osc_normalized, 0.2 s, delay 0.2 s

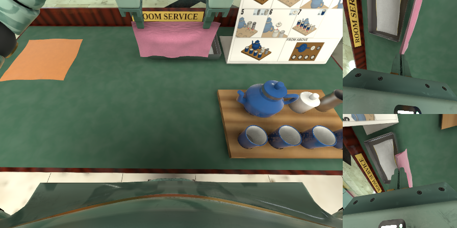R 599 -106 1005, 33 0 -94, -94 1 -33, 2. L 601 90 1005, 33 1 -94, -94 1 -33, 2. Base. Head 0 63. Camera 188 -2 1221, 45 0 -89, 0 -100 0

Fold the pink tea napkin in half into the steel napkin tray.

[0.000, 0.000, 0.000, 0.000, 0.000, 0.000, 0.95, 0.000, 0.000, 0.000, 0.000, 0.000, 0.000, 0.95, 0.001, -0.007, -0.001, 0.000, 0.000]
